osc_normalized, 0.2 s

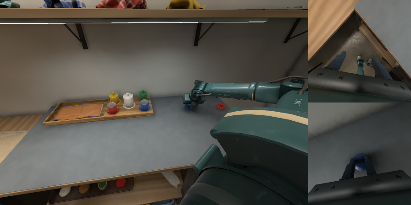R 397 -625 32, 39 -37 -84, -66 -75 2, 28. L 417 239 139, 14 0 -99, 0 -100 0, 80. Base. Head -42 36. Camera 94 -58 485, 60 -54 -59, -67 -74 0

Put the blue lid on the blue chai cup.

[0.000, 0.000, 0.000, 0.000, 0.000, 0.000, 0.56, 0.000, 0.000, 0.000, 0.000, 0.000, 0.000, -0.45, 0.000, 0.000, 0.000, 0.000, 0.000]
